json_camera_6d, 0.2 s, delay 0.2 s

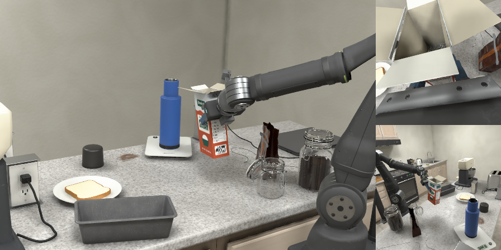R 75 -19 1537, -27 29 92, 92 -19 33, 51. Camera 1566, 4 -96 -29
{"arm": {"position": [0.075, -0.019, 1.537], "rotation": [-0.269, -0.938, 0.221, 0.924, -0.187, 0.333], "gripper": 0.051}}

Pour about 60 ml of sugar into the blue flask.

{"arm": {"position": [0.088, -0.053, 1.589], "rotation": [-0.436, -0.882, 0.176, 0.821, -0.310, 0.480], "gripper": 0.044}}
